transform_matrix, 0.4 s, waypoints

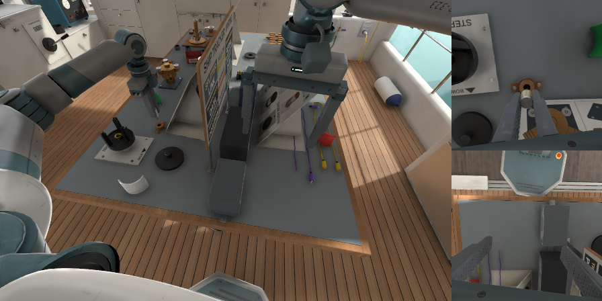R 442 7 291, 0 0 -100, 0 100 0, 128. L 635 491 87, 0 0 -100, 99 17 0, 21. Base. Camera 127 23 580, 62 20 -76, 31 -95 0
right matrix: -1.000 0.000 -0.003 0.442 0.000 1.000 0.000 0.007 0.003 0.000 -1.000 0.291; gripper: 0.128
left matrix: -0.170 0.985 0.004 0.635 0.985 0.170 0.000 0.491 0.000 0.004 -1.000 0.087; gripper: 0.021
base: 0.000 0.000 0.000

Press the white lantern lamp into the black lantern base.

right matrix: -1.000 0.000 -0.002 0.442 0.000 1.000 0.000 0.007 0.002 0.000 -1.000 0.291
left matrix: -0.180 0.984 0.003 0.563 0.984 0.180 -0.002 0.520 -0.003 0.002 -1.000 0.177; gripper: 0.000
